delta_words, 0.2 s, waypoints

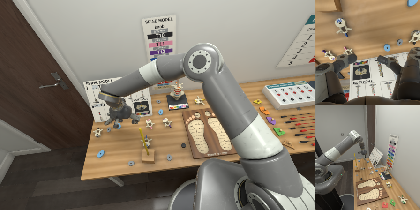R -236 703 459, 0 99 12, -99 -2 16, 55, tips 0 -40 163, 30 120 161, 0 38 165, -30 123 159. Base. Camera 858, -6 77 63, 100 8 0

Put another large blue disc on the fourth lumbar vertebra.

R left 54 down 17 near 38 tipnear 2 cw 6 tipleft 1t500500499i500503497m500500500r500502498
